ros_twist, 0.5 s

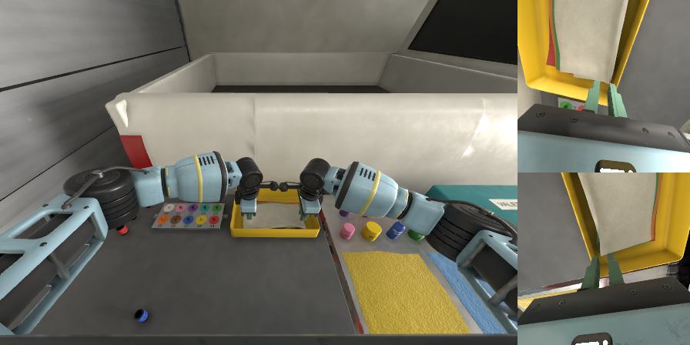R 507 -162 110, 6 0 -100, 100 0 6, 15. L 510 32 112, 7 1 -100, -100 0 -7, 16. Base. Head 0 40. Camera 121 0 635, 77 0 -64, 0 -100 0

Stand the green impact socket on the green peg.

right_twist: {linear: {x: -0.001, y: 0.000, z: 0.002}, angular: {x: 0.00, y: 0.00, z: 0.00}}
right_gripper: {position: 0.015}
left_twist: {linear: {x: 0.000, y: 0.000, z: 0.002}, angular: {x: 0.00, y: 0.00, z: 0.00}}
left_gripper: {position: 0.016}
cmd_vel: {linear: {x: 0.000, y: 0.011}, angular: {z: 0.000}}
head: {pan: 0.00, tilt: 0.00}
